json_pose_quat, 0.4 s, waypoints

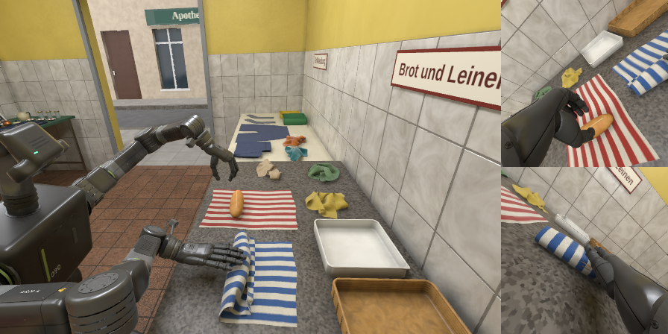R 535 19 3, 47 -5 -88, 88 -9 47, 30, tips 56 104 74, 27 143 96, 4 154 102, -18 145 97, -40 123 86. L 549 301 183, 0 0 -100, -100 9 0, 32, tips 15 -23 124, 21 -70 125, 4 -70 125, -13 -71 122, -28 -73 110. Base. Camera 635 -550 604, 2 91 -41, 100 -3 -3
{"right": {"position": [0.535, 0.019, 0.003], "rotation": [0.180, 0.721, 0.650, 0.162], "gripper": 0.030, "thumb": [0.056, 0.104, 0.074], "index": [0.027, 0.143, 0.096], "middle": [0.004, 0.154, 0.102], "ring": [-0.018, 0.145, 0.097], "little": [-0.040, 0.123, 0.086]}, "left": {"position": [0.549, 0.301, 0.183], "rotation": [0.001, 0.676, -0.737, 0.000], "gripper": 0.032, "thumb": [0.015, -0.023, 0.124], "index": [0.021, -0.070, 0.125], "middle": [0.004, -0.070, 0.125], "ring": [-0.013, -0.071, 0.122], "little": [-0.028, -0.073, 0.110]}, "base": [0.000, 0.000, 0.000]}

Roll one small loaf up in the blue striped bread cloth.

{"right": {"position": [0.535, 0.020, -0.006], "gripper": 0.029, "thumb": [0.055, 0.104, 0.074], "little": [-0.040, 0.123, 0.085]}, "left": {"position": [0.549, 0.301, 0.182], "rotation": [-0.004, 0.674, -0.738, -0.001]}}
